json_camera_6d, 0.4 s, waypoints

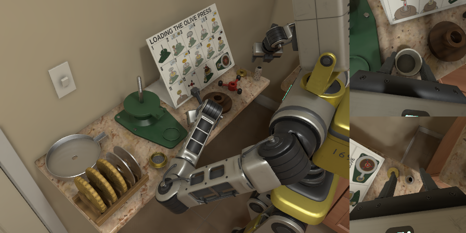R 377 -248 1260, 3 20 98, 100 3 -4, 58. L 86 7 1119, -13 12 98, 97 -17 15, 55. Base. Camera 827, -1 -70 -71
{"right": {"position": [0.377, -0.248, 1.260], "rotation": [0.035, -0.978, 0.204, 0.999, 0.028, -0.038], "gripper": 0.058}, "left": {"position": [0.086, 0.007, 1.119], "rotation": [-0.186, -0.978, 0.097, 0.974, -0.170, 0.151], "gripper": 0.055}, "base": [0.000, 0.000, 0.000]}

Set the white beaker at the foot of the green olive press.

{"right": {"position": [0.377, -0.248, 1.260], "rotation": [0.035, -0.978, 0.203, 0.999, 0.028, -0.037], "gripper": 0.058}, "left": {"position": [0.086, 0.001, 1.113], "rotation": [-0.187, -0.978, 0.096, 0.974, -0.171, 0.151], "gripper": 0.045}, "base": [0.000, 0.000, 0.000]}
